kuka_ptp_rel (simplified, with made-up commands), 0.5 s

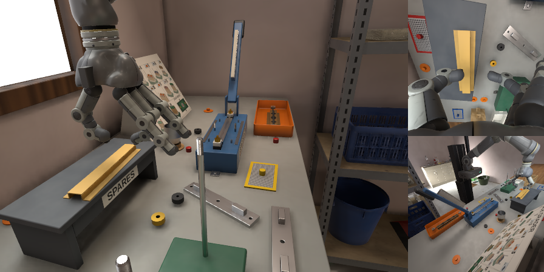R joints -29 57 -54 81 24 79 133, 701 -34 159, 0 0 -100, -99 12 0, 47, tips 0 -36 158, 30 124 157, 0 34 160, -30 117 164. Torso joints 785. Base. Camera 482 397 356, 11 -91 -39, -99 -11 -4

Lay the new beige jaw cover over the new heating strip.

PTP_REL {A1 0.95, A2 4.26, A3 1.09, A4 -6.65, A5 0.88, A6 2.12, A7 4.17}
GRIP(47.8)
SET_ring({ring_x 0.0, ring_y 2.7, ring_z -1.5})
